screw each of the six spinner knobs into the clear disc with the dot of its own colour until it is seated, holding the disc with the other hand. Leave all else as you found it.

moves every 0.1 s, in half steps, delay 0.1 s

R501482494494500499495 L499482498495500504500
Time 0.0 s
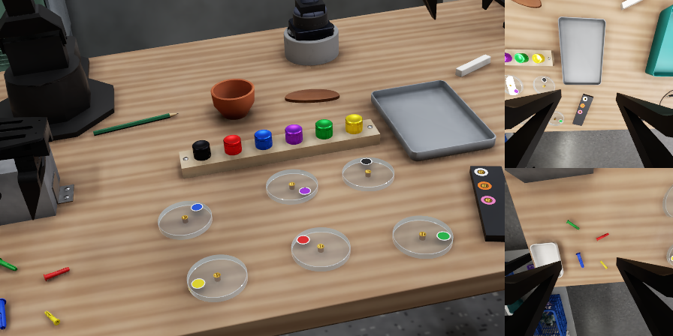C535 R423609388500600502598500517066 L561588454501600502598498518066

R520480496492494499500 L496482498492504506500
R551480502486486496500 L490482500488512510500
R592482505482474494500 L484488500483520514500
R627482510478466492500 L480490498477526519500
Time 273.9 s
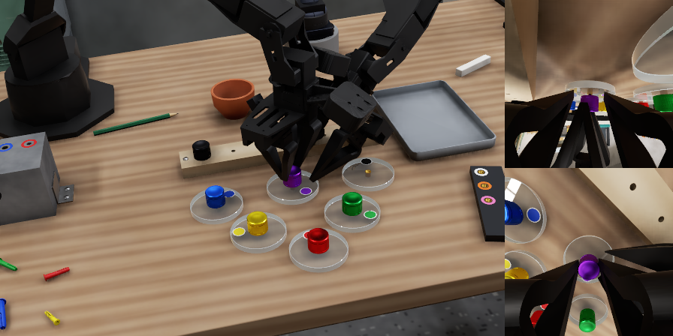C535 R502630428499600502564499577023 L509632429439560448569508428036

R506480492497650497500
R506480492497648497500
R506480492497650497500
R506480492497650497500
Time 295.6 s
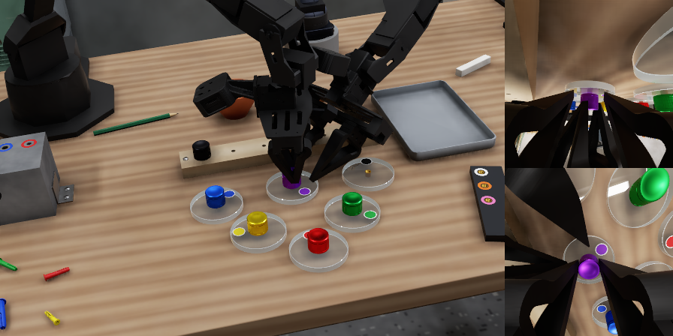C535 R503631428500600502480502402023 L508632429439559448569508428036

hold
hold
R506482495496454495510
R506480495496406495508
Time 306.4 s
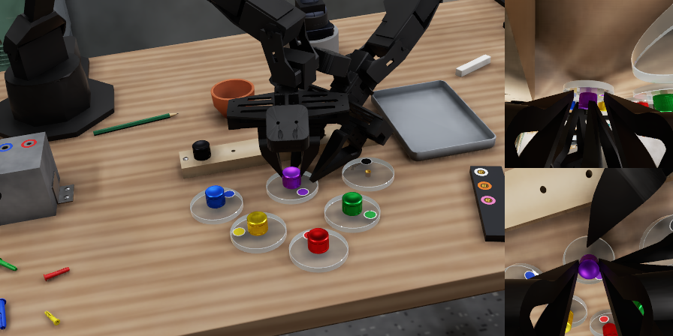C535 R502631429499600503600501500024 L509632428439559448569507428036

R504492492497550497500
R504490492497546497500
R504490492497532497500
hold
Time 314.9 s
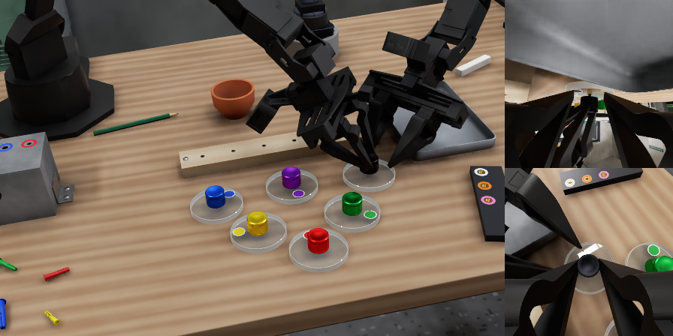C535 R529631432548587486471500404023 L535632433443558441575507434036

R510460500495500494511
hold
hold
R510460500495500491500
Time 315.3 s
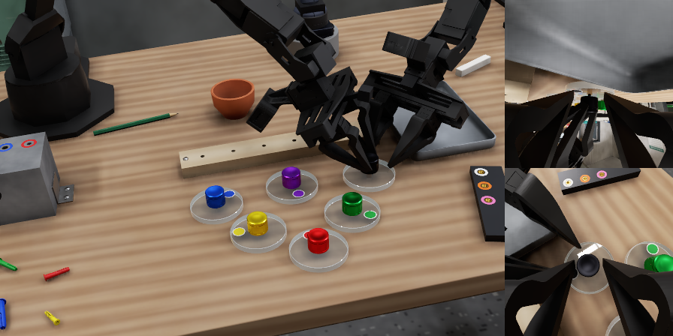C535 R529631431547587485470499405034 L535632433443558441575507434036

hold
hold
R512468495499462508500
R512474493502424524500
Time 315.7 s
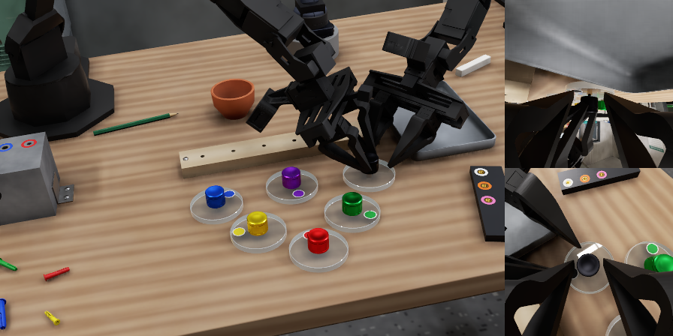C535 R529631432547587485470499405034 L535632433443558441575507434036

R513476487501394536500
R504482483497386541500
R504478492489382540500
R507476502480378539500
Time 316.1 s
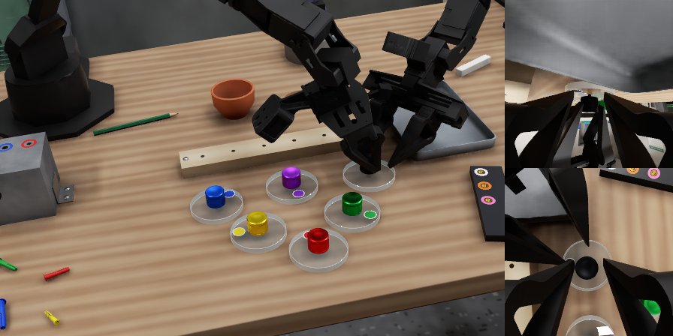C535 R529630431530595507527499404034 L535632433443558441575507434036

R509476505472378536500
R511476507467376529500
R512476505470376517500
R511476501479378506500
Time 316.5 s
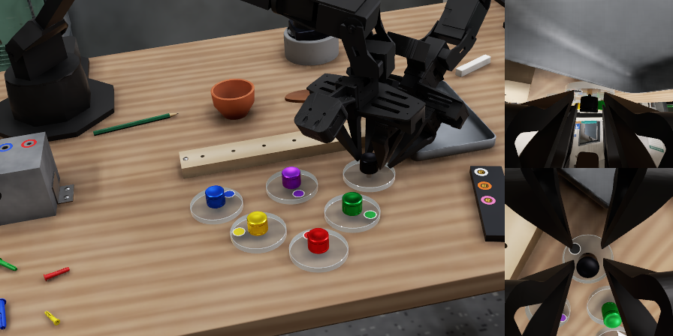C535 R529630432504600506583500444034 L535632433443558441575507434036

R511476494489380499500
R509478492493382495500
R509478492496382493500
R511478494496382493500
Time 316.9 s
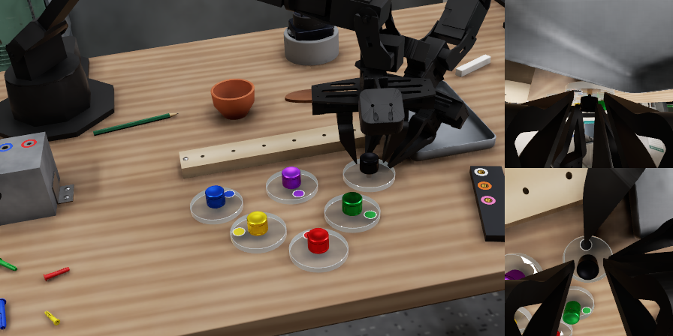C535 R529630432499600502600501509034 L535632433443558441575507434036

R509478495496380493500
R509478495496380493500
R509478495496380493500
R509478495496382493500
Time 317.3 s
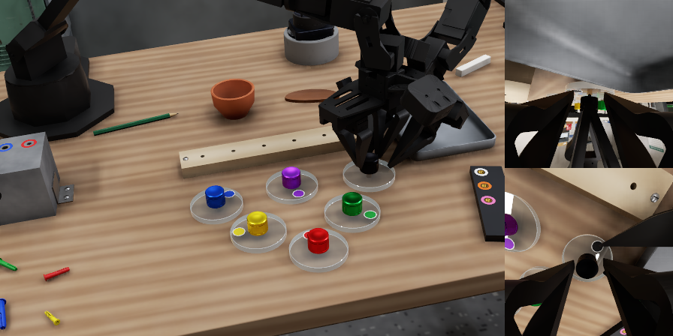C535 R529630432499600502571499570034 L535632433443558441575507434036

R509478495496382493500
R509478495496388493500
R509478495498420494500
R509478495498456494500
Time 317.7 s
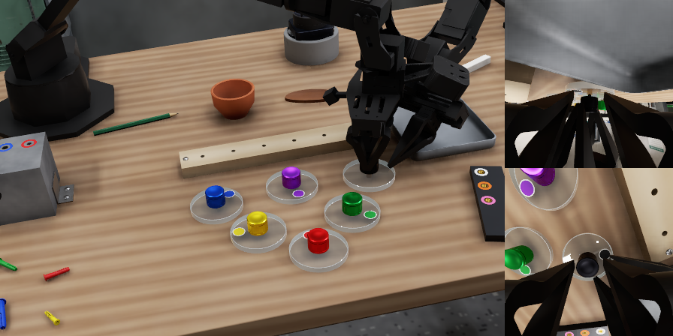C535 R529630432500600502513498599034 L535632433443558441575507434036

hold
R509478495
R509478495496506495465
R508474494496546495500
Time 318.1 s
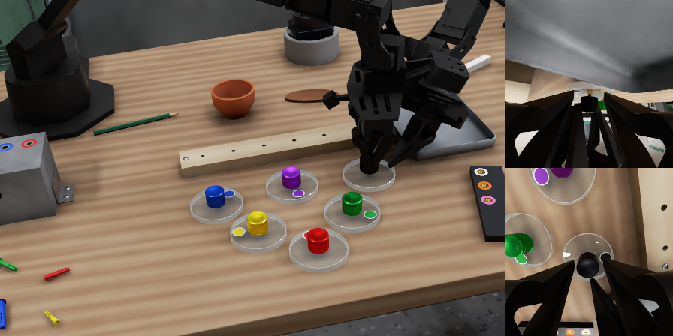C535 R529630432499600502501498600034 L535632433443558441575507434036

R505472493496594495500
R506472495499628496500
R506472495499642496500
R506472495499644496500
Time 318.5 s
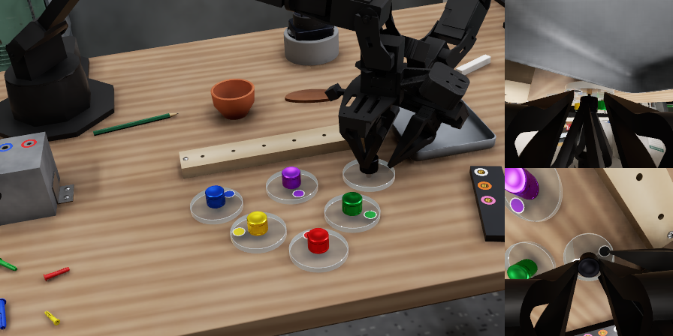C535 R529630432499600502559499581023 L535632433443558441575507434036

R507472496499646496500
R507472496499646496500
R507472496499646496500
R507472496499646496500
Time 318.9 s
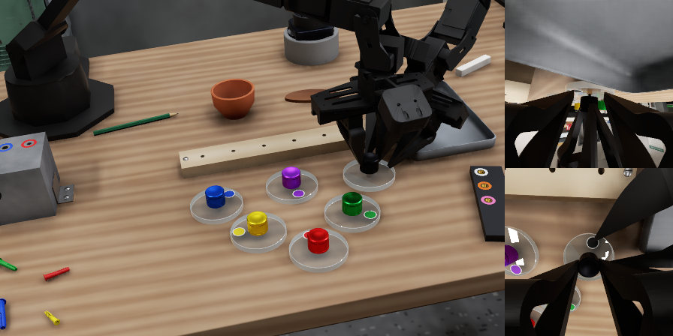C535 R529630432499600502598500521023 L535632433443558441575507434036

R507472496499646496500
R509472498499646496500
R509472498497646497500
R509472498497644497500
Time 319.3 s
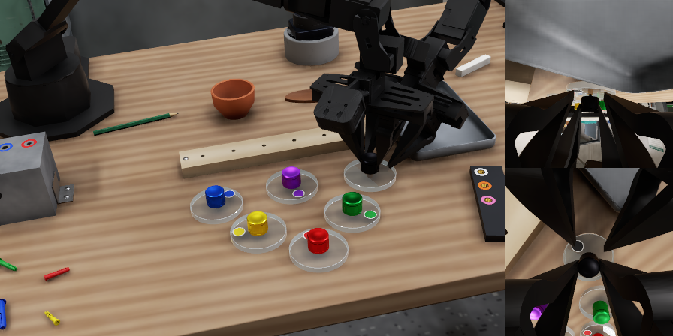C535 R529630432499600502574502433023 L535632433443558441575507434036

R509472498497644497500
R509472498496644495500
R509472498496638495500
R509472498498598494500
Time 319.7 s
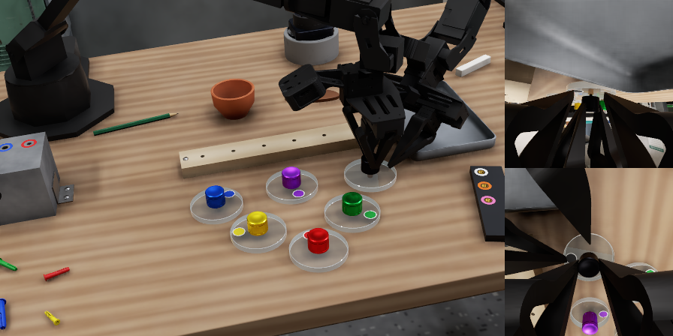C535 R529630432499600502511502401023 L535632433443558441575507434036

R507472499498554494500
hold
hold
R507472496496456493510
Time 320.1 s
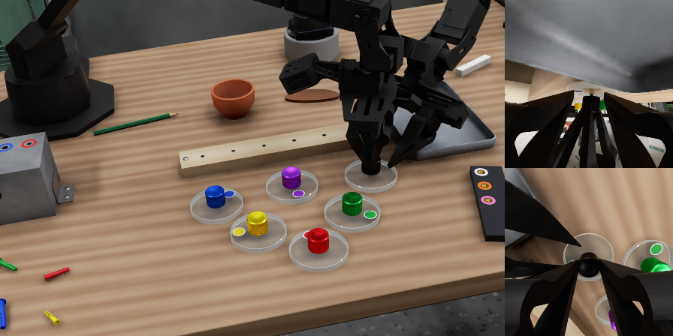C535 R529630432499600502478502402023 L535632433443558441575507434036

R507470496496408493508
R507470496496370493500
R506470498496358493500
R507470496496354493500
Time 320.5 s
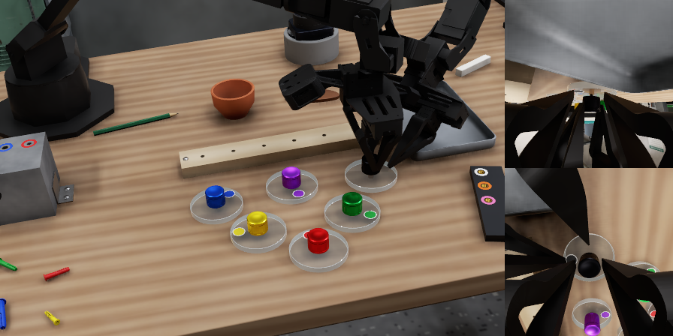C535 R529630432499600502527502404031 L535632433443558441575507434036

R507470496496354493500
R507470496496356493500
R507468496495356491500
R507468496495356491500
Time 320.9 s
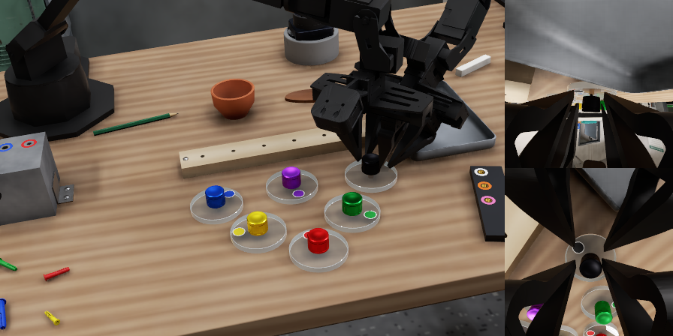C535 R529630432499600502594502466031 L535632433443558441575507434036

R507468496495354491500
R507466496496354493500
R507464496496354493500
R509464498496356493500
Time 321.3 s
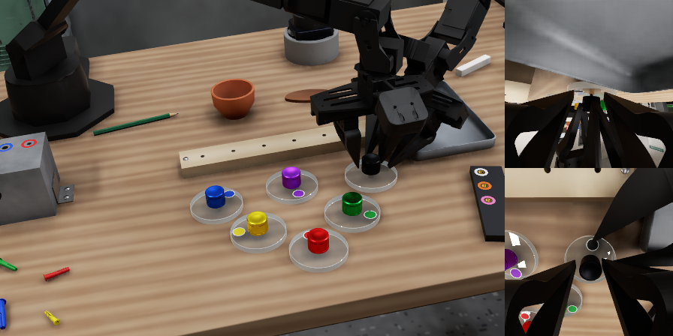C535 R528631432499600502593500538031 L535632433443558441575507434036

R512464495495356491500
R513464494497354490500
R513466494497362490500
R512466495495400491500
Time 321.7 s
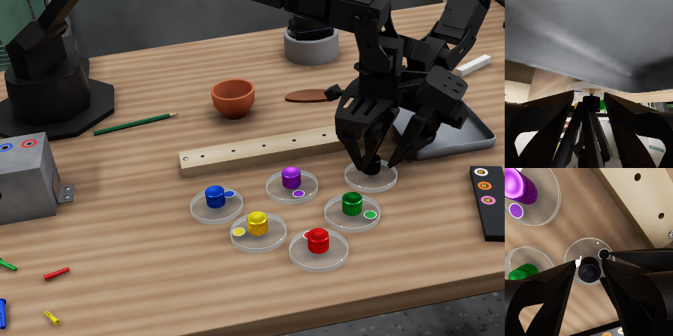C535 R528630432499600502525498597031 L535632433443558441575507434036

hold
R510470497496480493500
R510470497
hold
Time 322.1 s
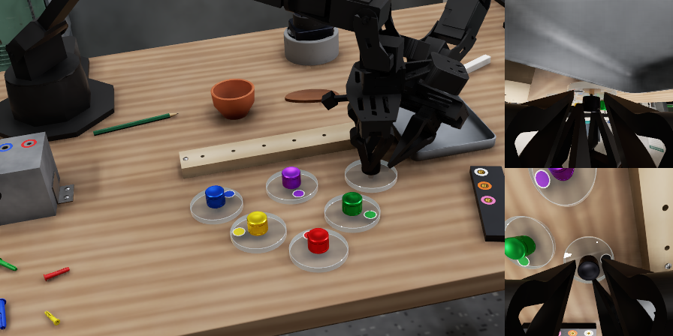C535 R529630432499600502502498600031 L535632433443558441575507434036

hold
R510470497498546494469
R509472498498592494500
R510472497498630494500
R509472495496642495500
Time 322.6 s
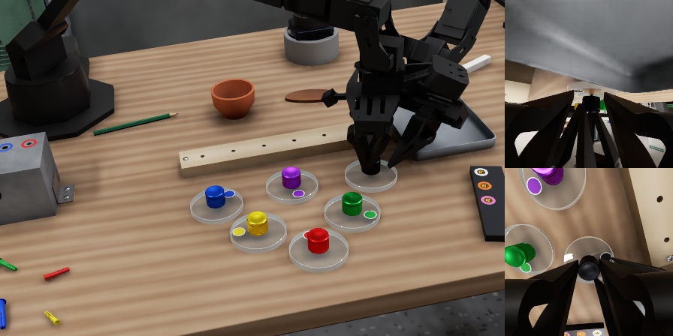C535 R529630432499600502531498595024 L535632433443558441575507434036

R509472495497644497500
R506472495497644497500
R506472495497644497500
R505472493497646497500
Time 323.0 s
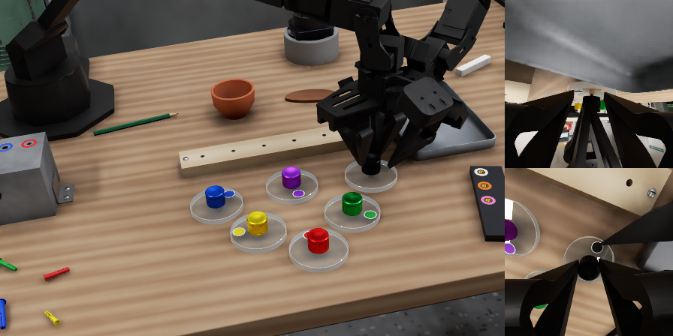C535 R529630432499600502586500550023 L535632433443558441575507434036

R505472493497646497500
R505472493497646497500
R505472493497646497500
R505472493497646497500
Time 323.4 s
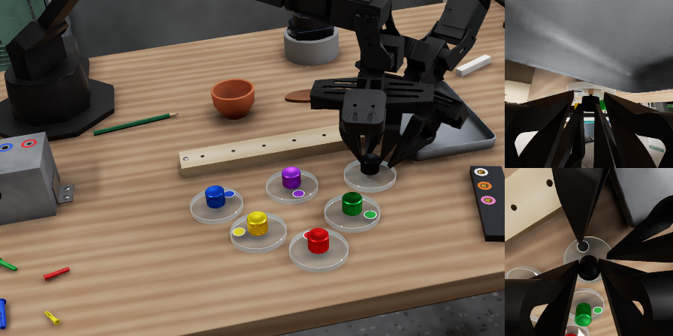C535 R529630432499600502595501470023 L535632433443558441575507434036

R505474493497646497500
R505474493497646497500
R505474493497646497500
R503474495497638497500
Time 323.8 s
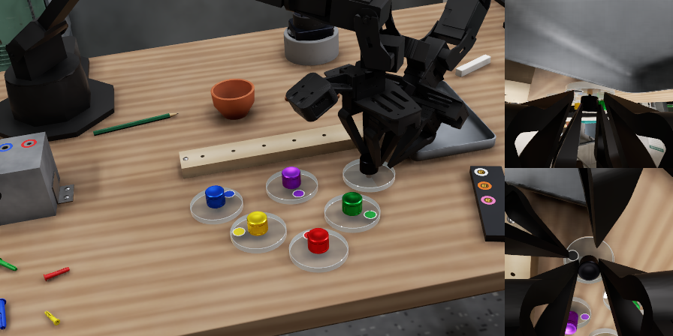C535 R529630432499600502531502405023 L535632433443558441575507434036

R503474495499600496500
hold
R505472496498520494500
hold
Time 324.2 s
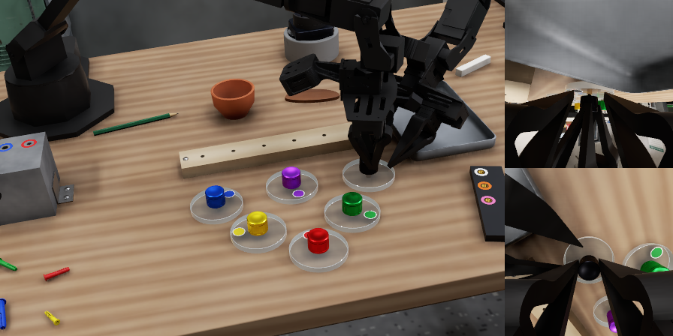C535 R529630432500600502480502402023 L535632433443558441575507434036

hold
R502466493496456493510
R502462490495410491508
R502460490495372491500
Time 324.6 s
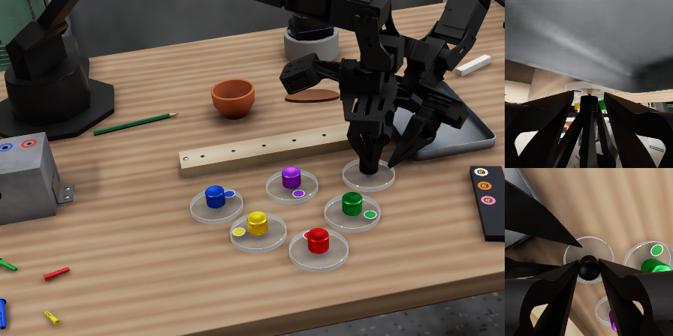C535 R529630432500600502483502402024 L535632433443558441575507434036

R505456491495360491500
R505454491495358491500
R506454492494356489500
R510454490495356488500
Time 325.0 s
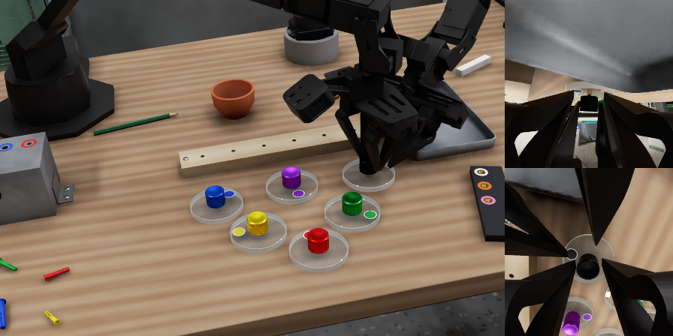C535 R528631432499600502556503417031 L535632433443558441575507434036

R510454490495356488500
R508454491494356489500
R510454490494356489500
R511454491493356488500
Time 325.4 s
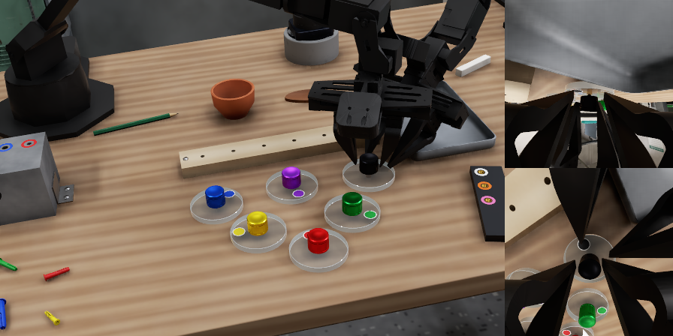C535 R528631432499600503599502486031 L535632433443558441575507434036

R511454491494356489500
R511454491494356489500
R511454491494354489500
R511454491494354487500
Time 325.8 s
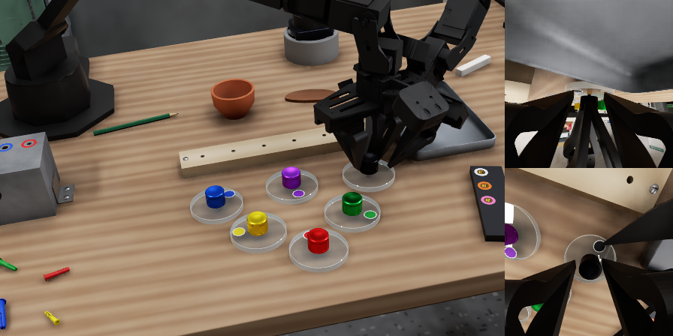C535 R528631432499600503577499564031 L535632433443558441575507434036

R514454491494362487500
R511456491495402488500
R509456492495448491500
R509456492495482491500
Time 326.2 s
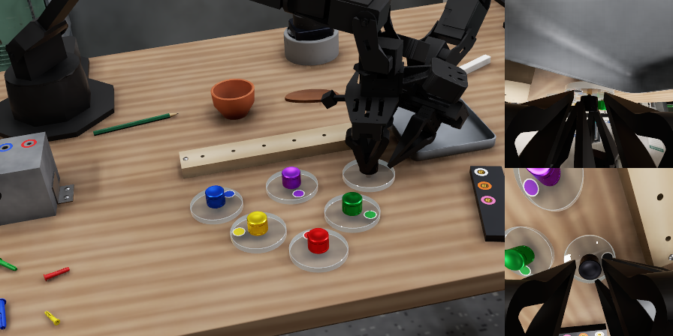C535 R528631432499600503510498599031 L535632433443558441575507434036

hold
R511456491495506491469
R512462493496544493500
R512468495496590495500
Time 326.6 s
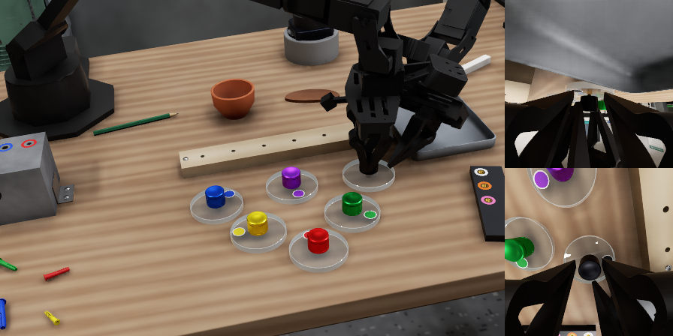C535 R528631432499600503503497600029 L535632433443558441575507434036

R512470495496626495500
R513470494496640495500
R512470493496644495500
R512470493496644495500
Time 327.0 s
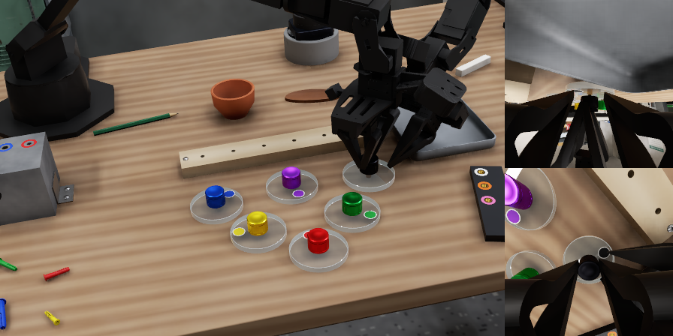C535 R528631432499600503559499581023 L535632433443558441575507434036

R509472492496644495500
R509472492496646495500
R509472492496646495500
R508472494497646497500
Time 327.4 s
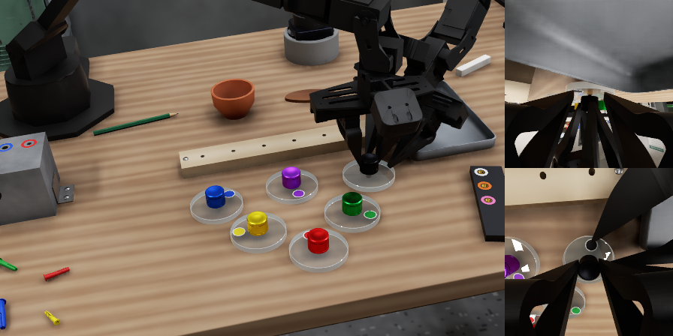C535 R529631432499600502600501501023 L535632433443558441575507434036

R508472494497646497500
R508472494497646497500
R508472494497646497500
R508472494497646497500
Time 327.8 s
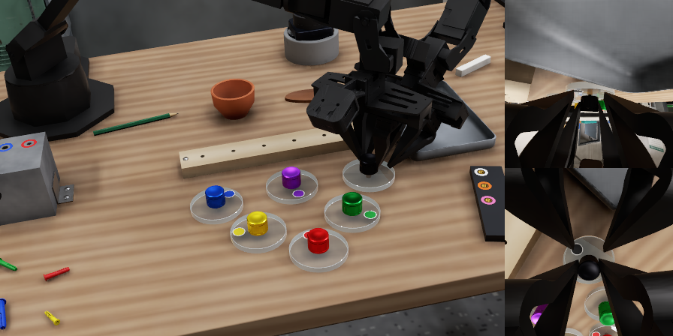C535 R529631432499600502567502426023 L535632433443558441575507434036

R508472494497646497500
R508472494497638497500
R508472494496598495500
R508472494496554495500
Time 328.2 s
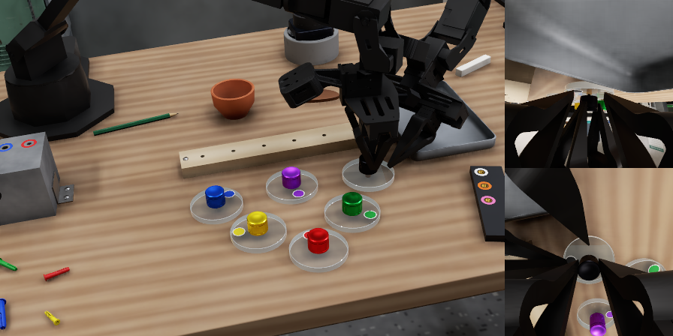C535 R529631432499600502501502400023 L535632433443558441575507434036

hold
hold
R508470494496456493510
R508468494495408491508
